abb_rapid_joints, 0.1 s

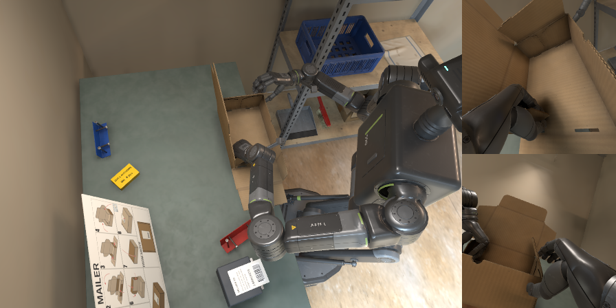R joints -14 21 24 100 112 -54 -69, 404 -305 901, 55 60 -58, 61 17 77, 61, tips 15 11 125, 19 87 126, 4 87 125, -13 84 121, -27 86 109. L joints 70 20 -103 97 41 -48 55, 411 -53 816, -8 -1 -100, -74 67 5, 0, tips 13 -30 123, 20 -44 123, 4 -44 123, -12 -48 121, -27 -48 109. Torso joints 343. Base. Camera 429 549 1960, 3 -47 -88, -97 -23 9
T_ROB_R: MoveAbsJ [-13.5,20.9,24.1,99.9,111.7,-54.3,-69.0], vmax, fine, tool0;
T_ROB_R: g_MoveTo 61.0;
T_ROB_R: Set_thumb [15.1,10.8,124.7];
T_ROB_R: Set_index [19.5,86.6,125.8];
T_ROB_R: Set_middle [3.9,87.2,125.4];
T_ROB_R: Set_ring [-12.5,84.4,121.4];
T_ROB_R: Set_little [-27.4,86.0,109.4];
T_ROB_L: MoveAbsJ [69.6,19.7,-102.5,96.7,41.2,-47.7,55.1], vmax, fine, tool0;
T_ROB_L: g_MoveTo 0.0;
T_ROB_L: Set_thumb [13.2,-30.1,123.4];
T_ROB_L: Set_index [20.0,-43.5,123.2];
T_ROB_L: Set_middle [4.1,-44.0,123.2];
T_ROB_L: Set_ring [-12.5,-48.0,120.8];
T_ROB_L: Set_little [-27.3,-48.1,109.3];
Set_torso [342.6];
Set_base [0.0,0.0,0.0];

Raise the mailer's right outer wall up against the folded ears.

T_ROB_R: MoveAbsJ [-12.7,24.5,22.1,100.6,109.4,-55.9,-71.7], vmax, fine, tool0;
T_ROB_R: g_MoveTo 57.4;
T_ROB_R: Set_thumb [14.2,13.3,124.7];
T_ROB_R: Set_index [20.9,85.3,126.0];
T_ROB_R: Set_middle [3.8,86.6,125.4];
T_ROB_R: Set_ring [-12.6,83.9,121.4];
T_ROB_R: Set_little [-27.5,86.0,109.3];
T_ROB_L: MoveAbsJ [68.3,19.7,-103.1,95.9,40.2,-46.8,55.3], vmax, fine, tool0;
T_ROB_L: Set_thumb [15.9,-42.1,120.6];
T_ROB_L: Set_index [19.7,-38.8,121.4];
T_ROB_L: Set_middle [4.4,-43.4,122.7];
T_ROB_L: Set_ring [-12.4,-47.9,120.8];
T_ROB_L: Set_little [-27.5,-48.1,109.3];
Set_torso [341.7];
Set_base [0.1,0.0,0.0];
